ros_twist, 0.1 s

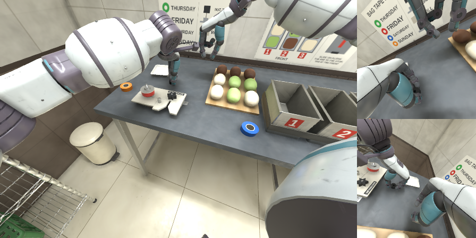R 670 -506 1002, -1 0 -100, 94 35 -1, 7, tips 21 39 153, 24 78 155, 9 54 93. L 726 -352 898, 0 0 -100, -83 56 0, 19, tips 21 -37 153, 29 -75 155, 6 -79 154. Base. Camera 244 -46 1227, 56 -39 -73, -57 -82 0

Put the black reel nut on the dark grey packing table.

right_twist: {linear: {x: 0.000, y: 0.000, z: 0.000}, angular: {x: 0.00, y: 0.00, z: 0.00}}
right_gripper: {position: 0.007}
right_thumb: {thumb_x: 0.000, thumb_y: 0.000, thumb_z: 0.000}
right_index: {index_x: 0.000, index_y: 0.000, index_z: 0.000}
right_middle: {middle_x: 0.000, middle_y: 0.000, middle_z: 0.000}
left_twist: {linear: {x: 0.000, y: 0.000, z: 0.000}, angular: {x: 0.00, y: 0.00, z: 0.00}}
left_gripper: {position: 0.005}
left_thumb: {thumb_x: 0.000, thumb_y: 0.020, thumb_z: 0.000}
left_index: {index_x: 0.000, index_y: -0.010, index_z: 0.000}
left_middle: {middle_x: 0.000, middle_y: 0.000, middle_z: 0.000}
cmd_vel: {linear: {x: 0.000, y: 0.000}, angular: {z: 0.00}}
